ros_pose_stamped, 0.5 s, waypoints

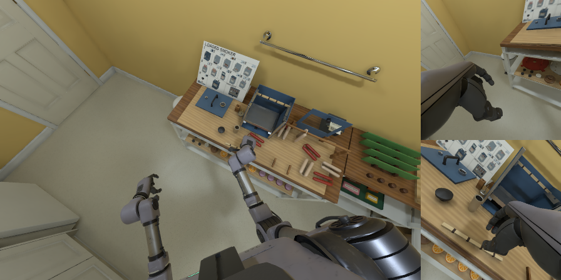R 416 -307 101, 4 -4 -100, 74 -67 6, 24, tips 15 27 125, 22 66 125, 5 66 125, -11 40 66, -27 37 59. L 362 237 126, 2 -27 -96, -99 -13 1, 36, tips 15 -11 124, 24 -81 126, 5 -43 74, -11 -40 66, -27 -38 59. Base. Camera 213 -19 935, 34 -12 -93, -33 -94 0
right_pose: {position: {x: 0.4158, y: -0.3072, z: 0.1005}, orientation: {x: 0.913, y: 0.407, z: 0.011, w: 0.029}}
right_gripper: {position: 0.0240}
right_thumb: {thumb_x: 0.0146, thumb_y: 0.0275, thumb_z: 0.1246}
right_index: {index_x: 0.0222, index_y: 0.0664, index_z: 0.1252}
right_middle: {middle_x: 0.0050, middle_y: 0.0665, middle_z: 0.1251}
right_ring: {ring_x: -0.0113, ring_y: 0.0402, ring_z: 0.0660}
right_little: {little_x: -0.0270, little_y: 0.0372, little_z: 0.0592}
left_pose: {position: {x: 0.3622, y: 0.2372, z: 0.1257}, orientation: {x: 0.744, y: -0.654, z: 0.098, w: 0.095}}
left_gripper: {position: 0.0362}
left_thumb: {thumb_x: 0.0146, thumb_y: -0.0110, thumb_z: 0.1243}
left_index: {index_x: 0.0236, index_y: -0.0813, index_z: 0.1255}
left_middle: {middle_x: 0.0050, middle_y: -0.0431, middle_z: 0.0743}
left_ring: {ring_x: -0.0113, ring_y: -0.0398, ring_z: 0.0661}
left_little: {little_x: -0.0271, little_y: -0.0378, little_z: 0.0592}
base: {forward: 0.0000, left: 0.0000, turn_left: 0.000}

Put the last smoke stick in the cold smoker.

right_pose: {position: {x: 0.4185, y: -0.3082, z: 0.0248}, orientation: {x: 0.913, y: 0.407, z: 0.011, w: 0.029}}
right_gripper: {position: 0.0244}
right_thumb: {thumb_x: 0.0147, thumb_y: 0.0273, thumb_z: 0.1247}
right_index: {index_x: 0.0221, index_y: 0.0669, index_z: 0.1252}
right_middle: {middle_x: 0.0050, middle_y: 0.0666, middle_z: 0.1254}
right_ring: {ring_x: -0.0113, ring_y: 0.0402, ring_z: 0.0661}
right_little: {little_x: -0.0273, little_y: 0.0376, little_z: 0.0587}
left_gripper: {position: 0.0360}
left_thumb: {thumb_x: 0.0146, thumb_y: -0.0103, thumb_z: 0.1243}
left_index: {index_x: 0.0232, index_y: -0.0809, index_z: 0.1255}
left_middle: {middle_x: 0.0050, middle_y: -0.0431, middle_z: 0.0736}
left_ring: {ring_x: -0.0114, ring_y: -0.0397, ring_z: 0.0654}
left_little: {little_x: -0.0273, little_y: -0.0378, little_z: 0.0590}
base: {forward: 0.0001, left: 0.0001, turn_left: 0.000}
